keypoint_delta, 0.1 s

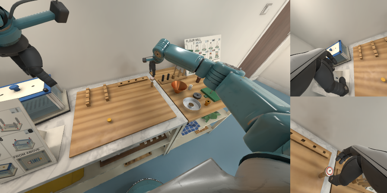R 53 368 591, 0 100 0, -12 0 99, 50, tips 15 15 124, 24 80 126, 6 80 125. L -269 162 216, 1 100 0, 84 0 -54, 30, tips 16 -16 107, 16 -78 107, 6 -44 74. Base. Head -22 46. Camera 506, 0 72 70, 100 0 0

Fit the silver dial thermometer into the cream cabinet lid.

R503514501498499496496499504t500500500i500500500m500500500 L500500500t500500500i500500500m500500499 B500500500
